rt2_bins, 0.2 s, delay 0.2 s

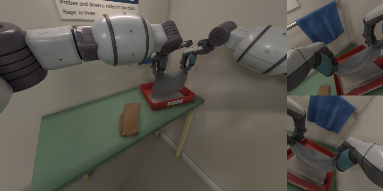R 816 -470 208, 12 5 -99, 99 4 12, 1, tips 22 51 152, 30 71 153, 6 73 154. L 808 -288 203, 13 -12 -98, -99 -4 -12, 0, tips 22 -49 152, 30 -68 154, 6 -70 154. Base. Head -17 33. Camera 266 -26 440, 80 -25 -54, -29 -96 0

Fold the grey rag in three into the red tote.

0 120 128 119 129 130 128 254 128 128 128 128 128 128 128 128 128 120 127 119 128 130 128 255 128 128 128 128 128 128 128 128 128 128 128 128 128 128
